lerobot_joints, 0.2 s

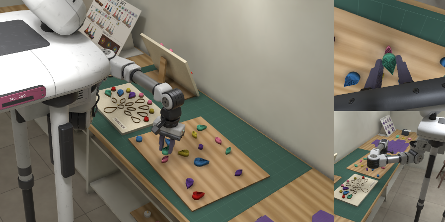R joints -48 90 88 136 89 91 66, 560 -112 869, 1 0 -100, -45 89 -1, 27. Torso joints 599. Base. Camera -296 -977 1843, 58 60 -55, 77 -63 11
{"j1.pos": -48.5, "j2.pos": 90.4, "j3.pos": 87.8, "j4.pos": 135.6, "j5.pos": 88.5, "j6.pos": 91.0, "j7.pos": 66.4, "grip.pos": 25, "t1.pos": 599.1, "forward.pos": 0.0, "left.pos": 0.0, "turn_left.pos": 0.0}

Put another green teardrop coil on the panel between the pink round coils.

{"j1.pos": -57.0, "j2.pos": 90.9, "j3.pos": 87.5, "j4.pos": 133.9, "j5.pos": 88.1, "j6.pos": 91.0, "j7.pos": 57.0, "grip.pos": 21, "t1.pos": 599.1, "forward.pos": -0.2, "left.pos": 0.2, "turn_left.pos": 0.0}
